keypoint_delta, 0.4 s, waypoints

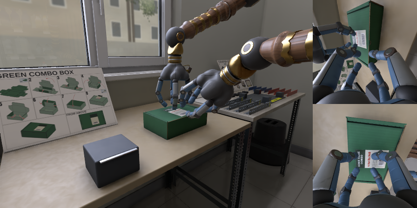R 76 199 755, -1 100 1, -2 1 -100, 60, tips 0 -40 180, 39 2 180, 1 40 181, -37 -1 180. L 129 177 621, -46 65 60, 84 53 6, 42, tips 0 31 179, 30 0 178, 0 -30 178, -30 0 179. Base. Camera 1067, 0 26 97, 100 1 0

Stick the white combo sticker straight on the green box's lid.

R526509473485499488514501517t500507499i495498498m499493498r504501499 L422466447517515485505517490t500500500i500500500m500500500r500500500 B500500500
